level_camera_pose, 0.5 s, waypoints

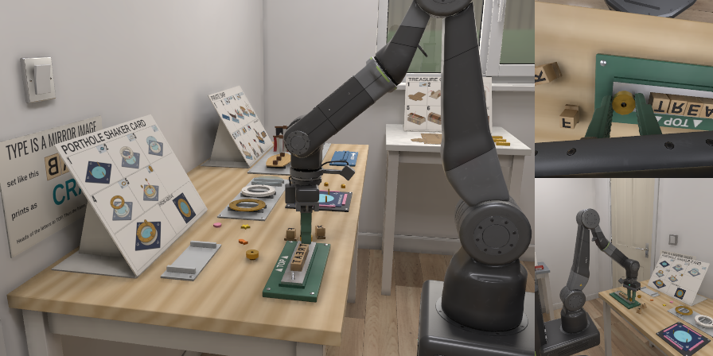R 80 409 1028, 0 100 0, -2 0 -100, 27. Base. Camera 452, 0 26 97, 100 1 0
R520602507500600500498500400027 B500500500

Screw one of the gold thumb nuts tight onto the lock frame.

R520602507500600501501501400042
